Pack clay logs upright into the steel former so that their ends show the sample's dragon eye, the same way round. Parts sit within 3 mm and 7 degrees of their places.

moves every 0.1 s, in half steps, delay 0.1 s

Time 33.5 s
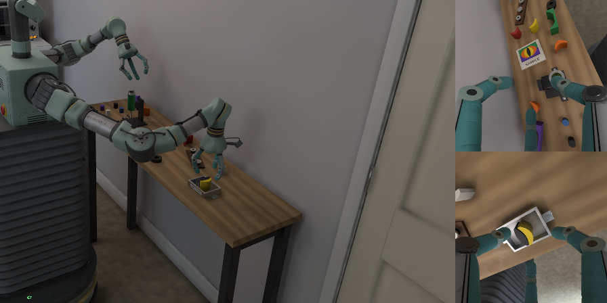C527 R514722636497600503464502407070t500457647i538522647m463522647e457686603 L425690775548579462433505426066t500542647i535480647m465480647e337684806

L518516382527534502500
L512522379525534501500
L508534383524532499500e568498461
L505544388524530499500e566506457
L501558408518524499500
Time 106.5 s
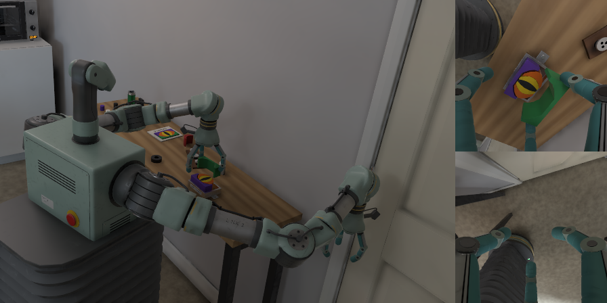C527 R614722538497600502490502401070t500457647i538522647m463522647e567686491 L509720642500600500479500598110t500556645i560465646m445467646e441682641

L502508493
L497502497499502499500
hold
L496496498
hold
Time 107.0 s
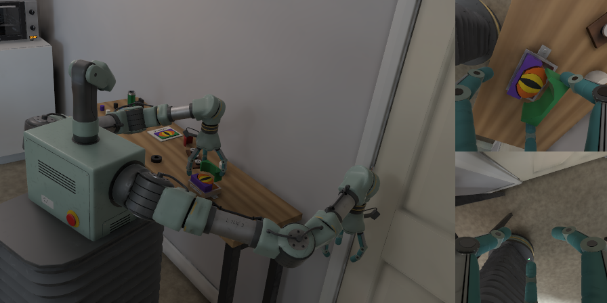C527 R614721538497600502490502401070t500457647i538522647m463522647e567686491 L510722640501600500487500599110t500556645i560465646m445467646e442682641

hold
L497496500
L499506499503500503500
L497522497507500507500
L496530493507500510500
L492526491505500506500
L489516491
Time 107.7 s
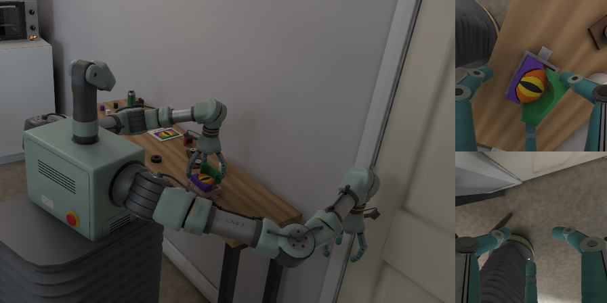C527 R614722538497600502490502401070t500457647i538522647m463522647e567686491 L510727640496600503487497599110t500556645i560465646m445467646e444684639

L489510494
L492508497500500500500
L494506497
L499504496
L500502494
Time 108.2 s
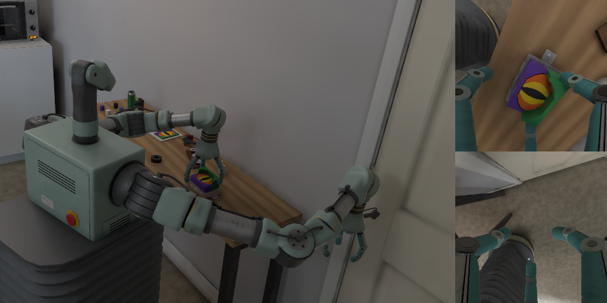C527 R614721538497600502490502401070t500457647i538522647m463522647e567686491 L509730639496600504487496599110t500556645i560465646m445467646e442686639

L499500496499500499500
L496500498496500496500
L496502501495500494500t500506502m505505501
L496502501495500494500t500508503m507507502
L497500500496500496500t500508503m509509502
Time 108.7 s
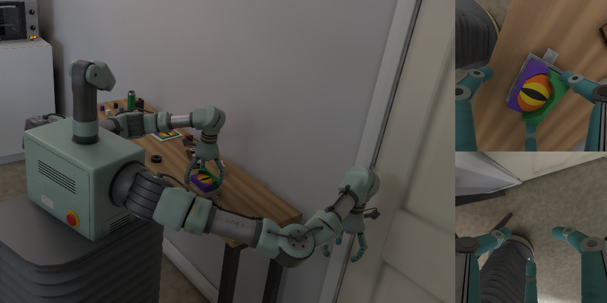C527 R614721538497600502490502401070t500457647i538522647m463522647e567686491 L509731639497600502487498599111t500558646i560465646m446468646e442687639

Lt500502502m509509502
L496498501t500495500m509507501
Lt500490498m508504500
hold
Lm498498498
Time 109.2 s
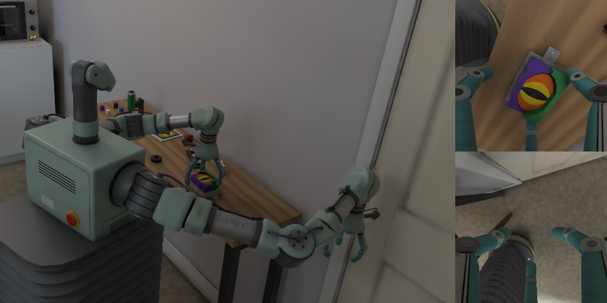C527 R614722537497600502490502401070t500457647i538522647m463522647e567686491 L509731639499600500487500599111t500563647i560465646m449470648e441689640

Lm497499497
L497496497501500501500m497501497
L500498494503500503500m499504498
L503502492506500503500m502507500
L503506492506498503500m504508502
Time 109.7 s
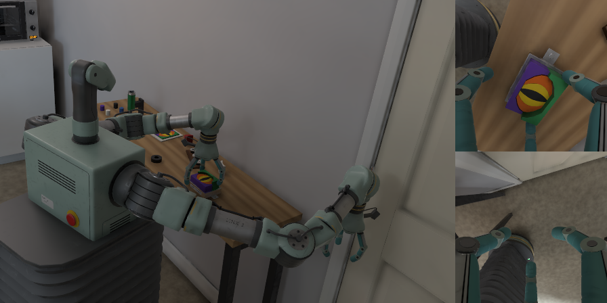C527 R614721538497600502490502401070t500457647i538522647m463522647e567686491 L509731639498600501487499599112t500560646i560465646m446469644e442688639

L503508492504498502500
L500506494
L499504496500500500500m502499501
L497502497m503498502
Lm504498502
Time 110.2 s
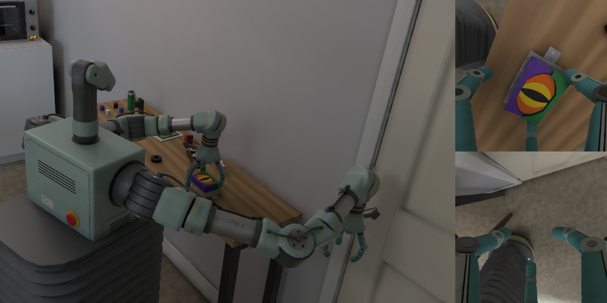C527 R614722538497600502490502401070t500457647i538522647m463522647e567686491 L510733638496600504486496599112t500562646i560465646m447471646e443689638

Lm505499502
Lm504502501
Lm503504499
Lt500496500m501503499
Lt500499500m499500500
L497498497t500501500i501499500m498498501
Lt500502500i503498500m497498501
Lt500503500i504498500m497497500
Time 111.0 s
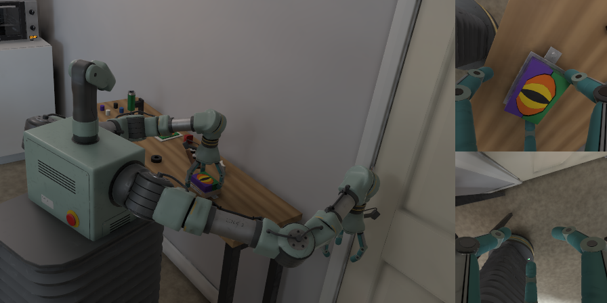C527 R614722538497600502490502401070t500457647i538522647m463522647e567686491 L510734638496600504486496599114t500564646i561465646m448467648e443689638

Lt500507500i506497500m493496500
L499494499t500517500i509495500m485493499
L497492500t500513501i507496500m485494499
L497486500t500507501m489496499
L496474501t500503500m495498499
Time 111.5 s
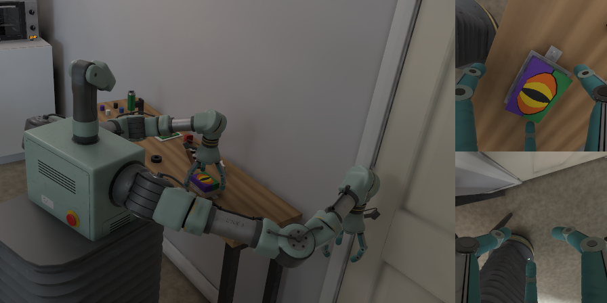C527 R614722538497600502490502401070t500457647i538522647m463522647e567686491 L510733638496600504486496599142t500580647i571459646m433460647e443688638

L496456498m498500500
L496430498m499500500
L496406498
L497384500e513410502
Re500502508 L497376500e513400496
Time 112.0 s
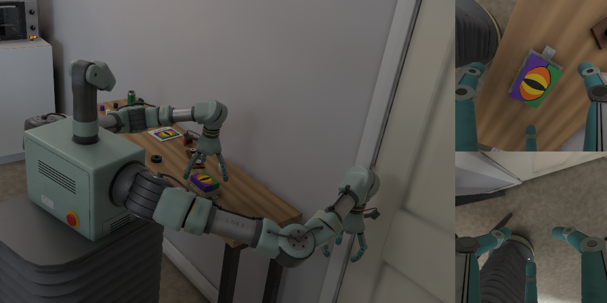C527 R614722538497600502490502401070t500457647i538522647m463522647e567686491 L510719638496600504486496599142t500583646i572459646m429459647e444675640

L499370499e510388490
L496372498
L496376498
L496390498
L497416500e508426473
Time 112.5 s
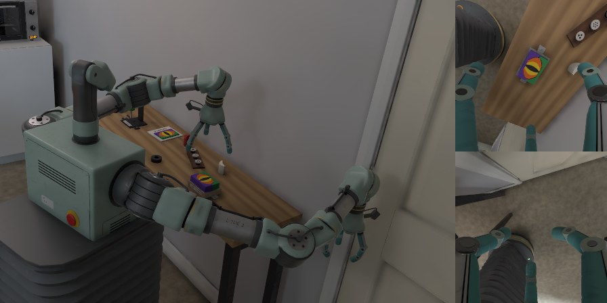C527 R614722538497600502490502401070t500457647i538522647m463522647e567686491 L510693638496600504486496599142t500583646i572459646m429459647e444654639

L497444500
L497472500
hold
hold
hold
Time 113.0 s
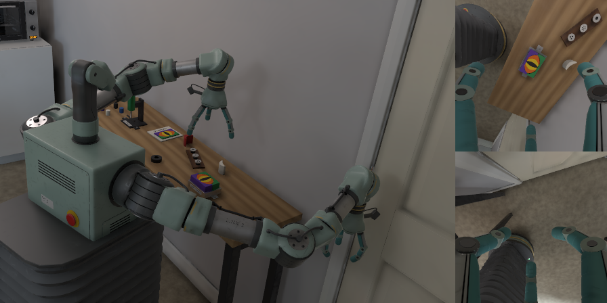C527 R614722538497600502490502401070t500457647i538522647m463522647e567686491 L510681638496600503486496599142t500583646i572459646m429459647e445643635

hold
L494498500
L494498503
hold
hold
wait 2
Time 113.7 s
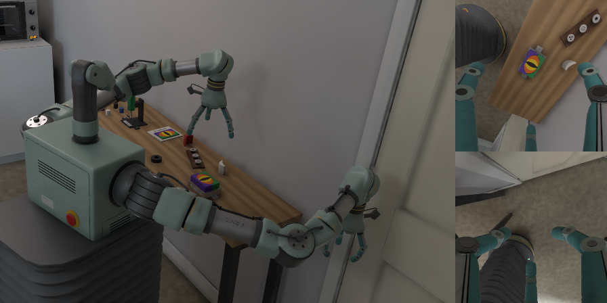C527 R614722538497600502490502401070t500457647i538522647m463522647e567686491 L510681639496600504486496599142t500583646i571459646m429459647e444643635

hold
hold
hold
hold
hold
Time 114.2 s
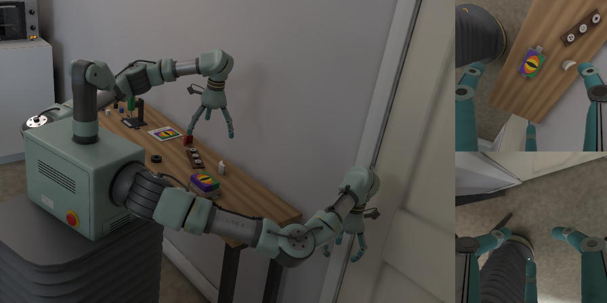C527 R614722538497600502490502401070t500457647i538522647m463522647e567686491 L510681638496600504486496599142t500583646i571459646m429459647e444643635

hold
hold
hold
hold
hold
